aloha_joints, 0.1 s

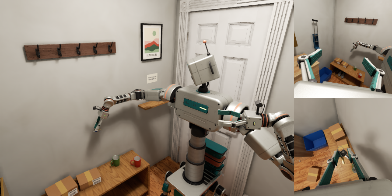R joints 53 72 -49 85 -136 81 -3, 628 -649 560, 47 -14 -87, -20 -98 5, 36. L joints 13 61 42 132 -77 78 -36, 374 301 951, 49 -87 -9, -87 -49 -8, 144. Torso joints 363. Camera 1151 666 1350, -60 -71 -35, -76 65 0
[0.220, 1.065, 0.741, 2.307, -1.339, 1.364, -0.634, 1.00, 0.931, 1.263, -0.851, 1.477, -2.382, 1.408, -0.046, 0.25, 0.363]

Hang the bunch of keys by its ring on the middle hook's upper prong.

[0.220, 1.065, 0.741, 2.307, -1.338, 1.365, -0.634, 1.00, 1.067, 1.276, -0.852, 1.516, -2.459, 1.566, -0.092, 0.23, 0.363]
